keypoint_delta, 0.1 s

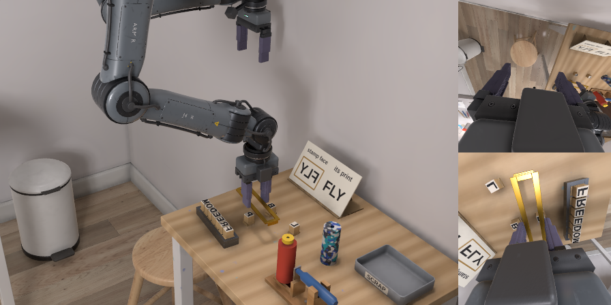R 78 914 1307, 0 100 0, -90 0 -44, 40. L 74 668 1672, 0 100 0, 55 0 -83, 94. Base. Camera 1789, 1 51 86, 100 -1 0

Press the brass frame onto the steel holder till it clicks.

R455501491482500492518500508 L500500500500500500500500500 B500500500
